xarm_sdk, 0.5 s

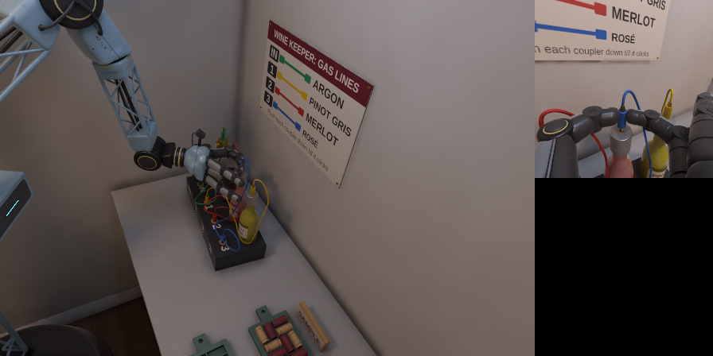R 705 397 292, 100 -3 -7, -3 -100 1, 7, tips 0 -18 158, 30 115 165, 0 12 160, -30 114 165. Base. Camera 677 -432 942, 10 76 -64, 99 -3 12
arm.set_servo_cartesian([704.8, 396.8, 291.7, 173.1, -86.0, 4.9])
arm.set_gripper_position(39)
arm.move_thumb(0.0, -18.3, 158.0)
arm.move_index(30.3, 115.1, 165.2)
arm.move_middle(0.0, 12.0, 160.2)
arm.move_ring(-30.3, 113.8, 165.5)
base.move(0.0, 0.0, 0.0)

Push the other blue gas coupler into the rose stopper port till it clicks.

arm.set_servo_cartesian([704.7, 396.8, 276.9, 172.2, -86.0, 5.8])
arm.set_gripper_position(0)
arm.move_thumb(0.0, -13.8, 155.5)
arm.move_index(30.3, 118.7, 162.0)
arm.move_middle(0.0, 5.6, 157.0)
arm.move_ring(-30.3, 115.0, 164.9)
base.move(-0.1, 0.0, 0.0)
